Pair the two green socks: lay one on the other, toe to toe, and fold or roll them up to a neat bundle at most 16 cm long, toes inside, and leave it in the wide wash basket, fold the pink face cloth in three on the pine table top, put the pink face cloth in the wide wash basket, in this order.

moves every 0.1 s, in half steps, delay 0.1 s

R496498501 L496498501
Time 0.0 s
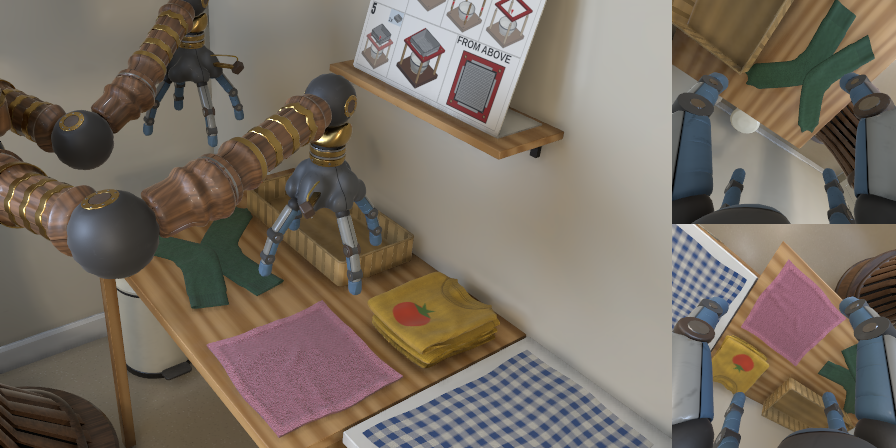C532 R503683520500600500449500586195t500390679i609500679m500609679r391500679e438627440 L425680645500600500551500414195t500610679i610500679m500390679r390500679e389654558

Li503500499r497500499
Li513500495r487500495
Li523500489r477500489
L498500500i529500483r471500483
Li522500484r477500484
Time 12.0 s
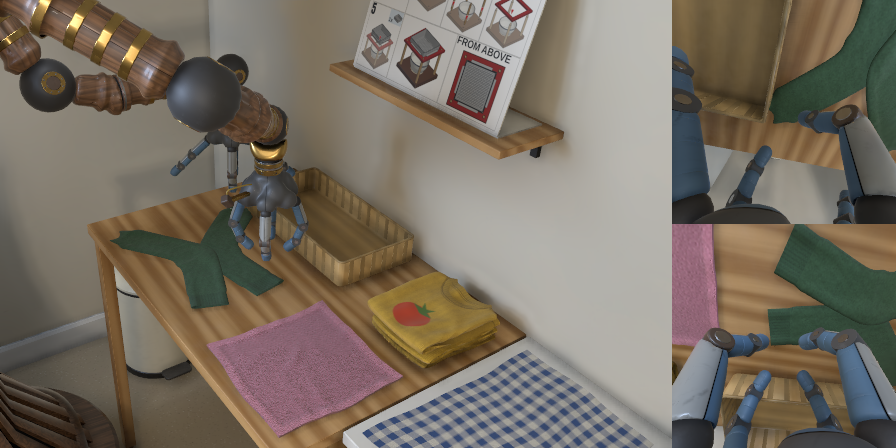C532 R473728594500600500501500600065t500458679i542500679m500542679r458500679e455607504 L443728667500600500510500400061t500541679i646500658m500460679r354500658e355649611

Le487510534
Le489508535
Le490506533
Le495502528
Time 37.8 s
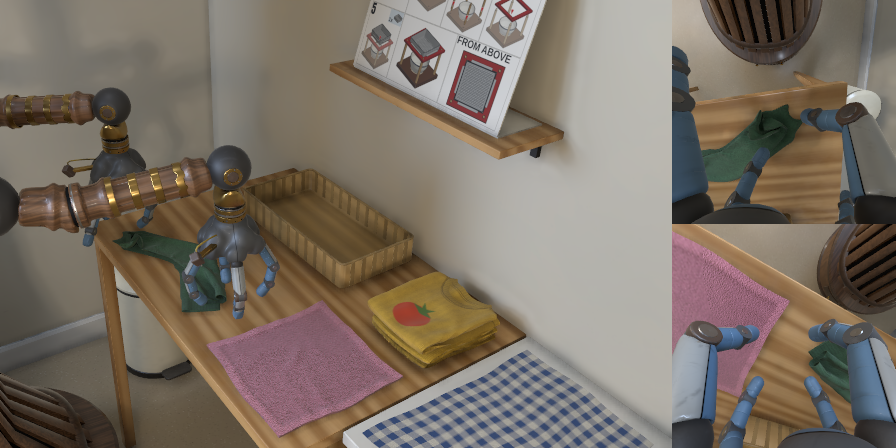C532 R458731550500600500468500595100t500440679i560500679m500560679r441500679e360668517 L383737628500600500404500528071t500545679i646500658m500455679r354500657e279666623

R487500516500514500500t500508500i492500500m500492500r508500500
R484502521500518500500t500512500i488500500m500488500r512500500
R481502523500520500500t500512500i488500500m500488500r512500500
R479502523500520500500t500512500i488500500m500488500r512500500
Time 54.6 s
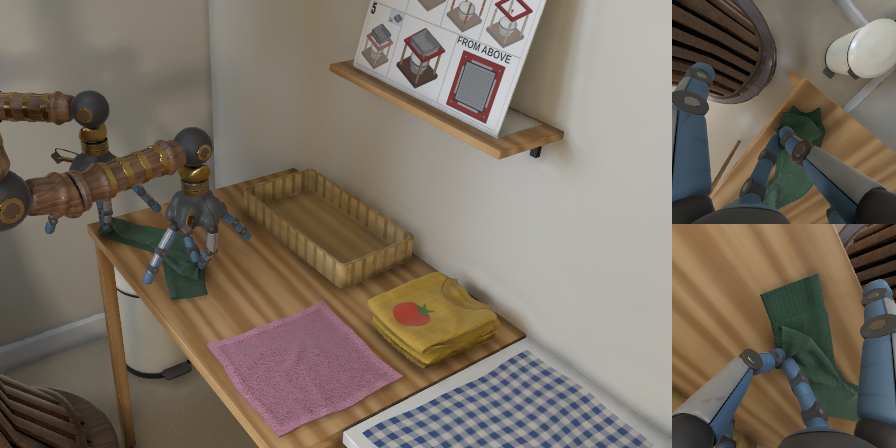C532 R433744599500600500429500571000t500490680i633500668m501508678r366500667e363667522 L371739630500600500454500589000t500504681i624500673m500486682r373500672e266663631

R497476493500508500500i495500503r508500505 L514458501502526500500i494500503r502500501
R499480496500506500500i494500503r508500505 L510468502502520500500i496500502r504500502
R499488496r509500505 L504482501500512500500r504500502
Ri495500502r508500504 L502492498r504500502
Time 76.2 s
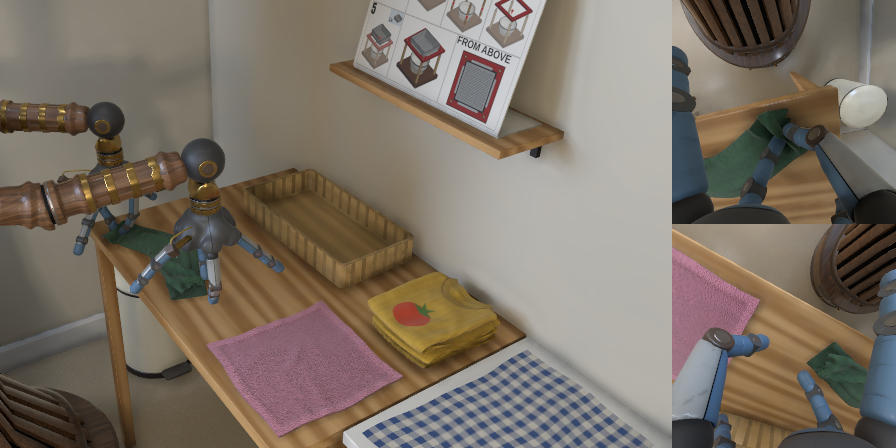C532 R446731557501600500467500594065t500458679i646500658m500543678r354500657e350667515 L378748634500600500407500537002t500512681i646500658m500490680r356500659e274666624

Lt500467477i492500506m500539467r505500504
L498500500t500464473i492500506m501544461r508500506
L502488498i492500506r506500505
L511470494i492500506m501544462r504500503
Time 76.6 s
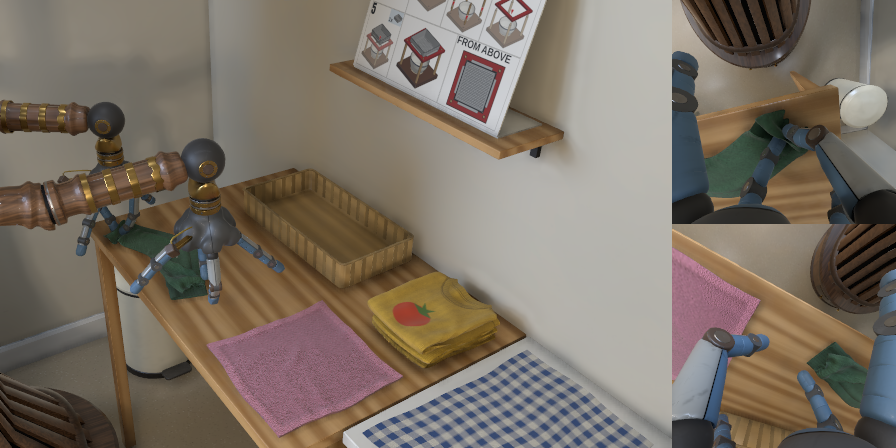C532 R446731557501600500467500594065t500458679i646500658m500543678r354500657e350667515 L378748633500600500407500537001t500511680i638500664m499490679r367500668e274666624

L523448488i492500505r502500501
L536438484502500502500i492500505
L553444478504500511500i492500505r502500501
L564460473508500522500i492500505r505500503
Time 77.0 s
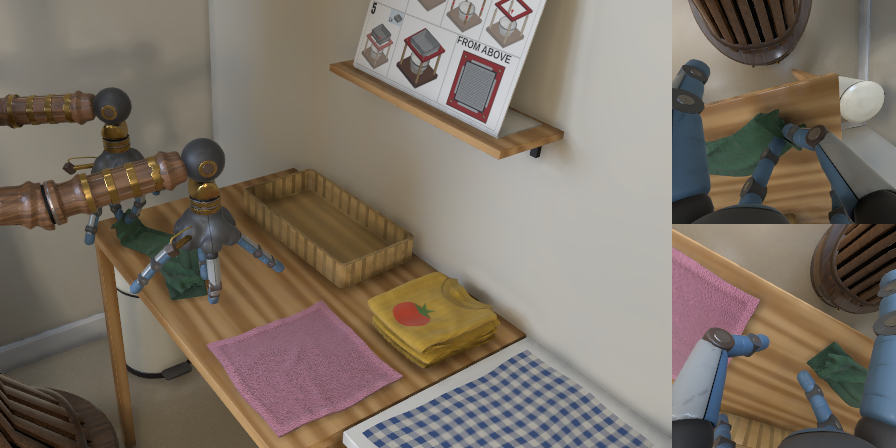C532 R446731557501600500467500594065t500458679i646500658m500543678r354500657e350667515 L384737631499600501407499537001t500511680i628500670m499490679r370500670e279666623

L569480470511500529500i491500504r506500503
L567498470512500531500i492500504r505500503
L560512473513500529500i494500503r504500502
L551520477511500527500r504500502
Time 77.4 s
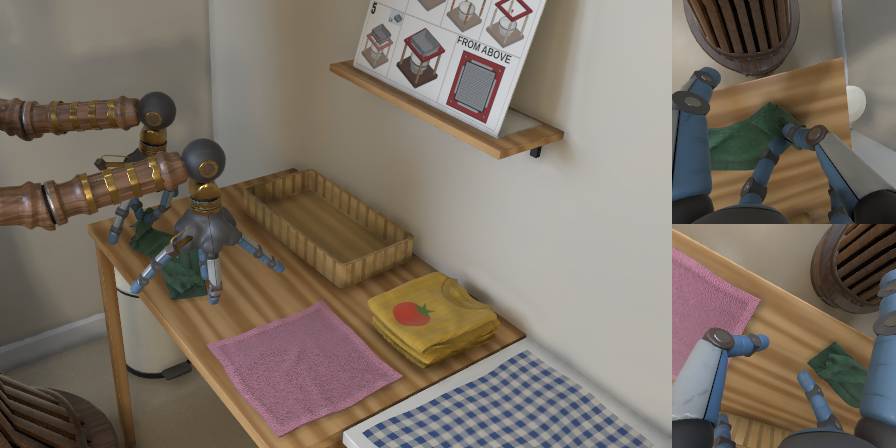C532 R446731557501600500467500594065t500458679i646500658m500543678r354500657e350667515 L398734625478597508410477536001t500511681i618500676m499491679r376500674e305667618

L540530483510500522500
L531534488507500516500r503500501
L522534490504502511500r503500501
L516530493503502507500r503500501
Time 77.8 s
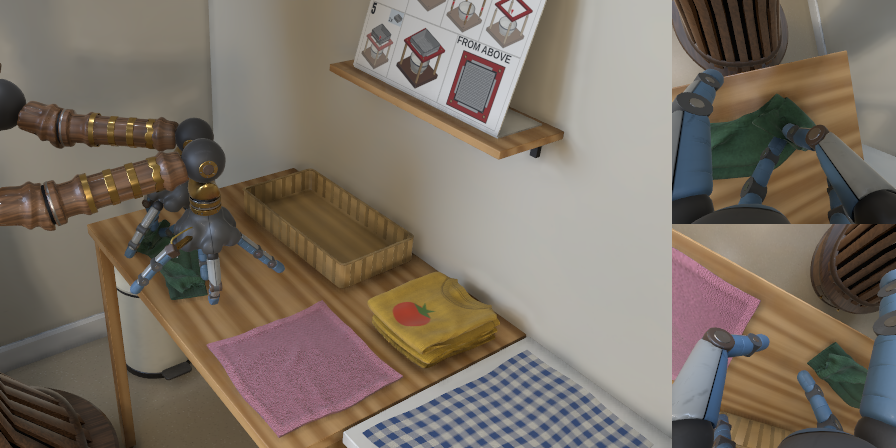C532 R446731557501600500467500594065t500458679i646500658m500543678r354500657e350667515 L406741622463592515415460534001t500511681i615500677m499491679r381500676e327663613

L509516498502500502500r503500501
hold
L498498500
hold
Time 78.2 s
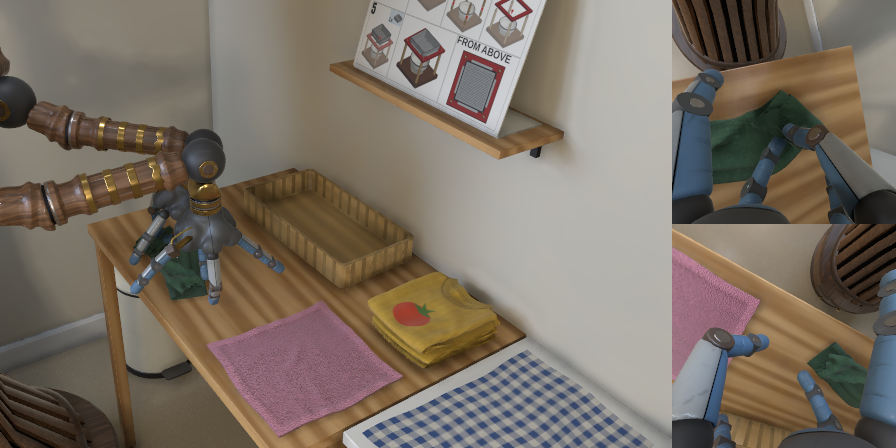C532 R446731557501600500467500594065t500458679i646500658m500543678r354500657e350667515 L408744621461591516416458534001t500511681i615500677m499491679r384500677e333661612

hold
L502494498t500465474m501542463
L507488497t500482485i508500496m501525478r492500496
L509486498t500514498i517500491m501487497r480500489
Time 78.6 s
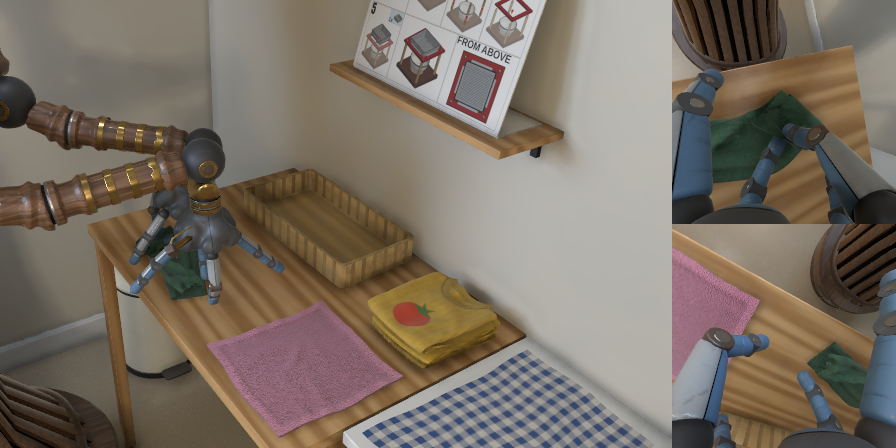C532 R446731557501600500467500594065t500458679i646500658m500543678r354500657e350667515 L409743621461591516416458534001t500511681i616500677m499491679r384500677e333661612

L507488497t500536499i522500487m501459501r478500487
L507490495t500538501i522500485m501459503r480500487
L507488495t500528500i515500488m500465503r487500490
R495500507 L507474497i508500493m500485500
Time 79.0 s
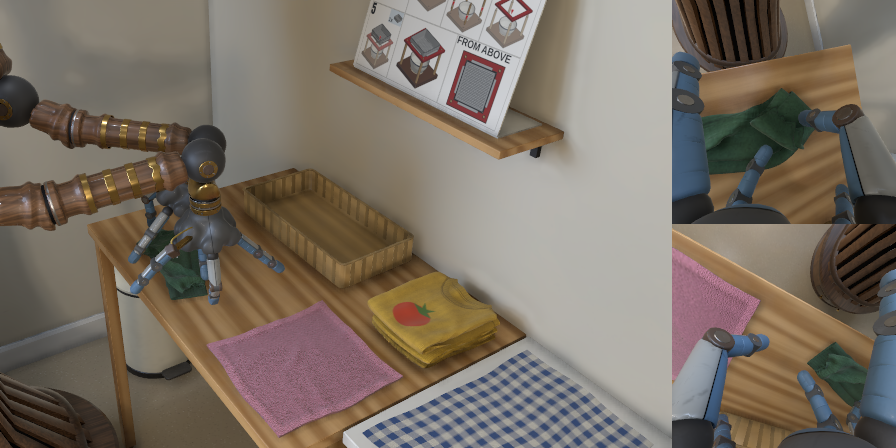C532 R446731557501600500467500594065t500458679i646500658m500543678r354500657e350667515 L411741620461591516416458534070t500546679i641500662m500456679r359500662e335660612

R490500512 L504460501
R486500518 L485456524501492496500i505500496m500499500
R483500525 L462462552501484492500
R478500532 L441476572500478488500i503500497
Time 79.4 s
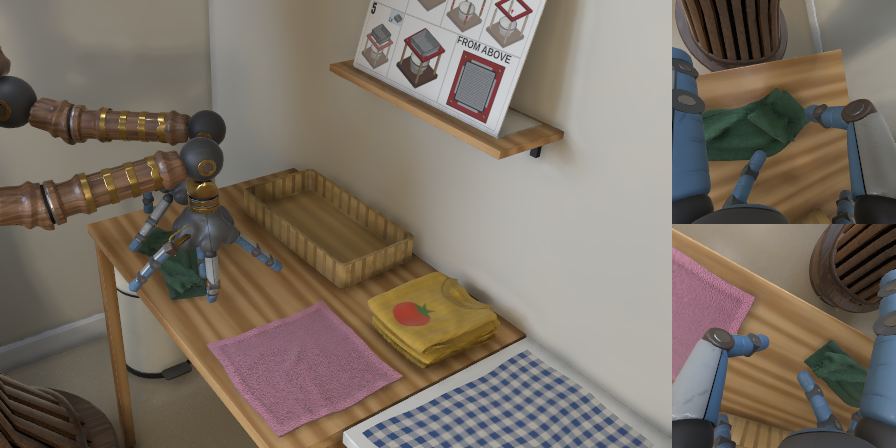C532 R445732559501600500467500595065t500458679i646500658m500543678r354500657e350667515 L410733623462592515414460530087t500553679i645500659m500446679r354500658e334660612

R475502536500498500500 L431488583499476485500
R472504539 L426494588501474486500
R472504541500498500500 L428496588500474488500
R472504541 L431496587500474488500
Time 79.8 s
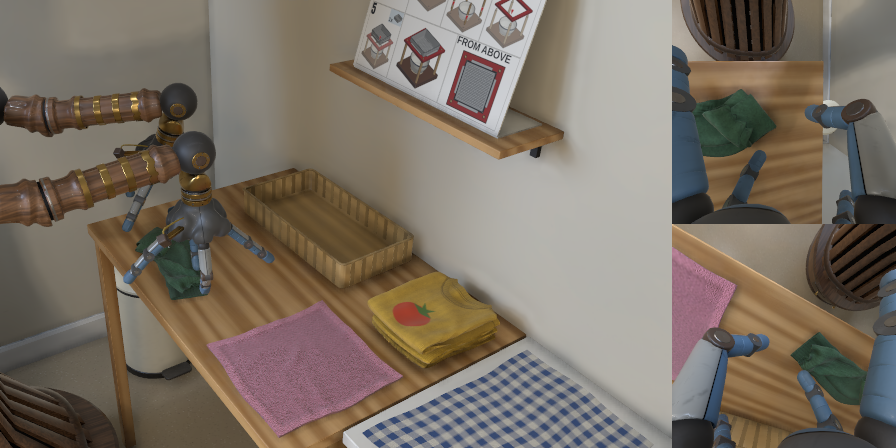C532 R439732568501600500466500594065t500458679i646500658m500543678r354500657e349667515 L396730640471595508406470514087t500553679i646500657m500446679r354500658e316666618

R474504542500498500500 L429496584501474486500
R471504543 L429494584503476486500
R471502543 L429494582503476486500
R472502541502498500500 L429494582501476486500
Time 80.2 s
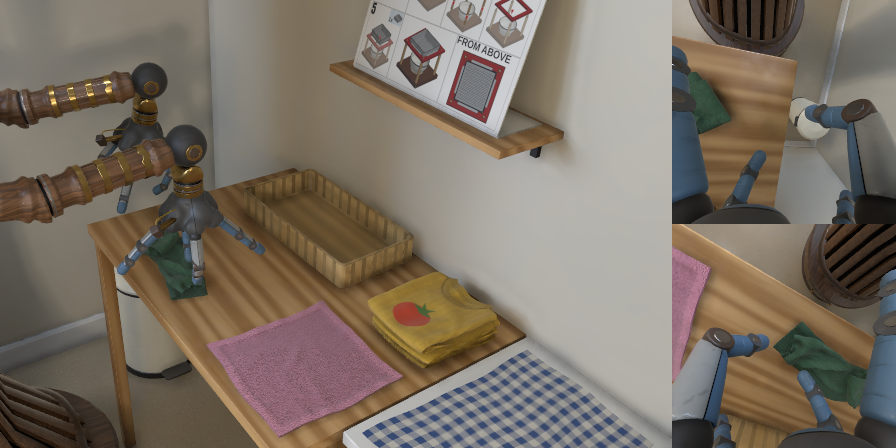C532 R433734577501600499465501594065t500458679i646500658m500543678r354500657e349667515 L382729659480598503402480495087t500553679i646500657m500446679r354500658e299667621

R474504540 L429494584501474486500e444500508
R474504538500498500500 L431494583501474486500e448498506
R477502534500498500500 L432494581501476486500
R480502529 L434494579503476486500
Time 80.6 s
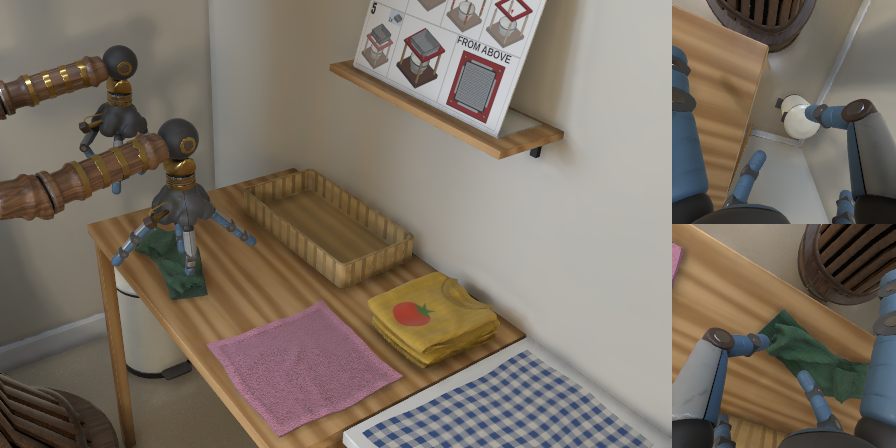C532 R428734586501600499464501593065t500458679i646500658m500543678r354500657e350668516 L367728677491600500403491477087t500553679i646500657m500446679r354500658e286667623

R484502521 L437494574502478488500
R489500516 L450496558502482490500
R492500511 L466496538501488494500
L483496517501494496500
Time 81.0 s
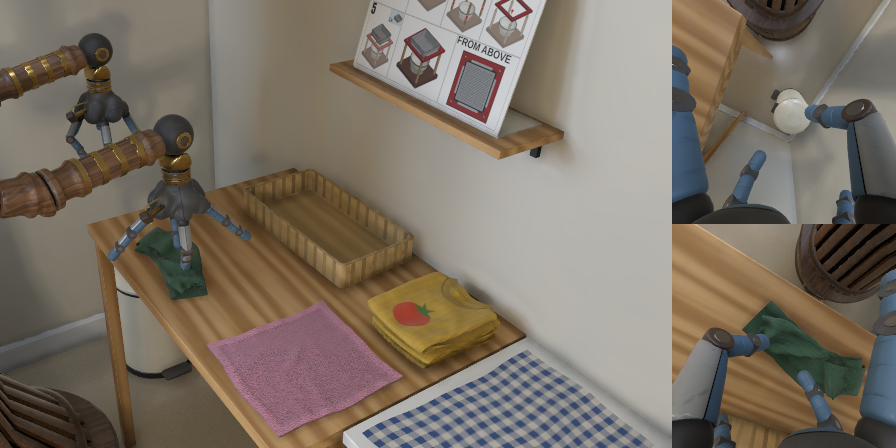C532 R425735591501600500464501593065t500458679i646500658m500543678r354500657e351668517 L355728692499600500407499462087t500553679i646500657m500446679r354500658e280667622

R500500500 L495498503
hold
hold
hold
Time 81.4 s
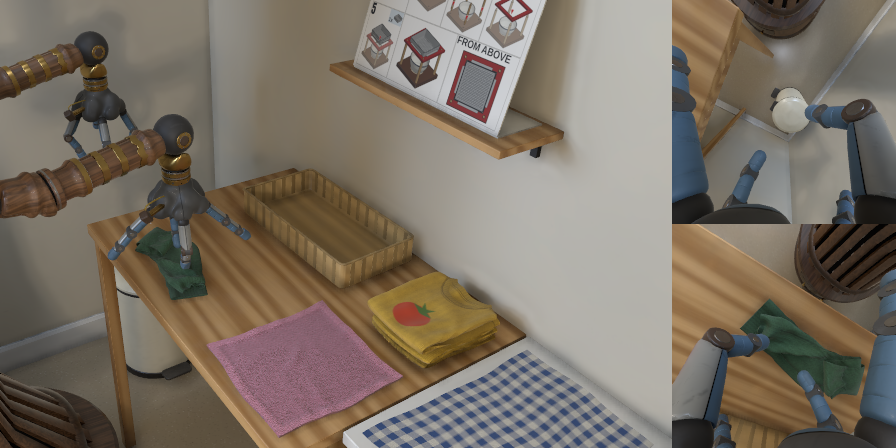C532 R425735592500600500464500593065t500458679i646500658m500543678r354500657e352668517 L354727693501600500408500461087t500553679i646500657m500446679r354500658e279667621

hold
Lt500503501i498500502m500497501r502500501
Lt500516504i490500508m500484504r510500508
Lt500536505i477500516m500464504r522500515
Lt500543501i469500518m500453500r529500517
Lt500534497i474500513m500461496r526500513
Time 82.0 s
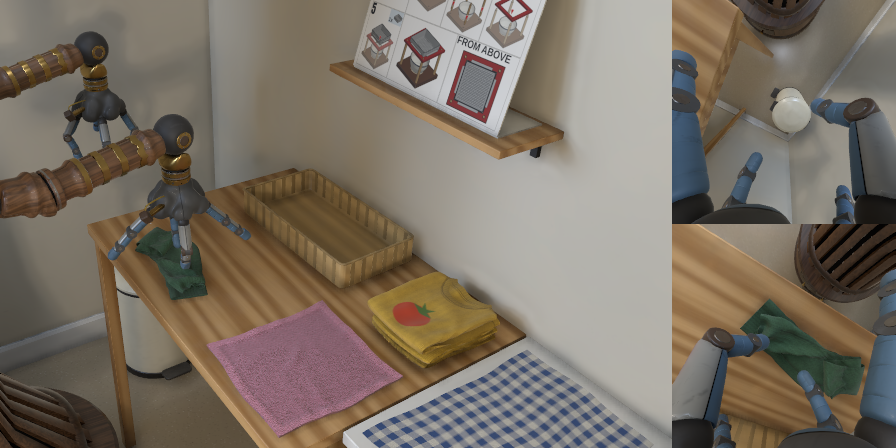C532 R425735592500600500464500593065t500458679i646500658m500543678r354500657e352668517 L354727693500600500408500461122t500572683i636500666m500429683r364500666e279667621

Lt500522495
Lt500512496
Li498500501
Lt500502500
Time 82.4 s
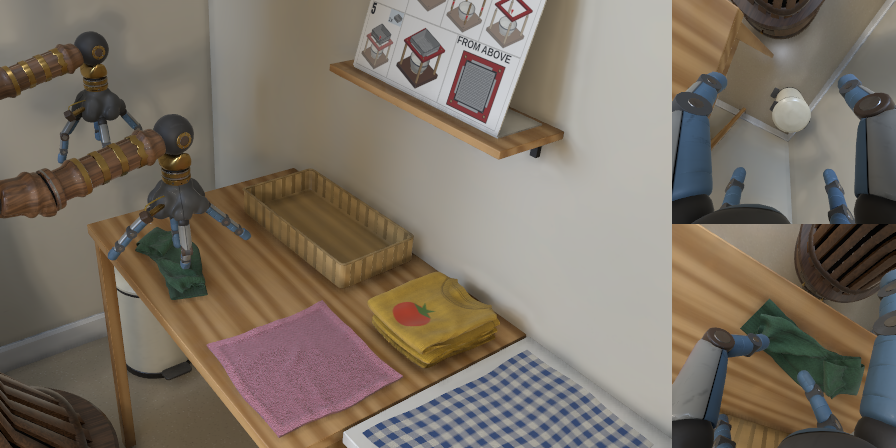C532 R425735592500600500464500593065t500458679i646500658m500543678r354500657e352668517 L354727693500600500408500461195t500609679i611500678m500392679r389500678e279667621

Lt500499500
R498508498t500504500m500496500 Lt500490500i494500500m500505499r507500500
R499524496 Lt500487500i488500500m500511499r512500500
R499538496500502500500t500504500m500496500 Lt500489500i488500500m500511500r512500500
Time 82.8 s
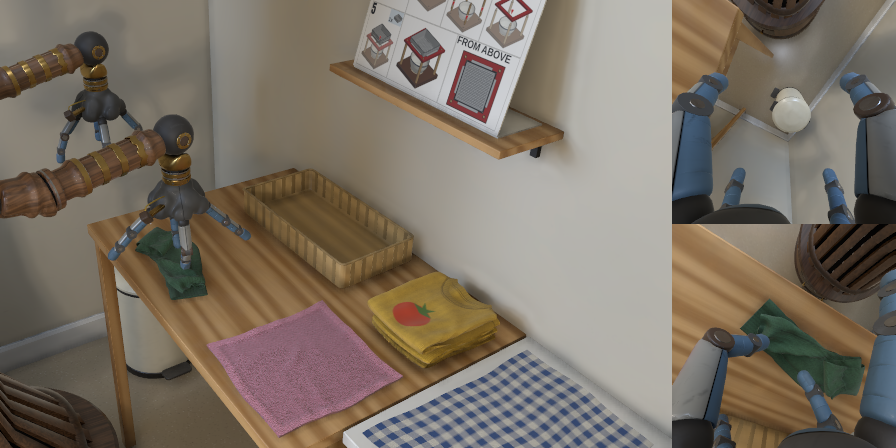C532 R425736592500600500464500593064t500459679i646500658m500542678r354500657e352668517 L354727693500600500408500461195t500607679i608500679m500392679r392500679e279667621

R499544496t500504500m500496500 Lt500492500i489500500m500512500r512500500
R499542496502502500500t500504500m500496500 Lt500495500i489500500m500512500r512500500
R498534498t500504500m500496500 Lt500495500i489500500m500512500r512500500
R498522498t500504500m500496500 Lt500494500i489500500m500512500r512500500
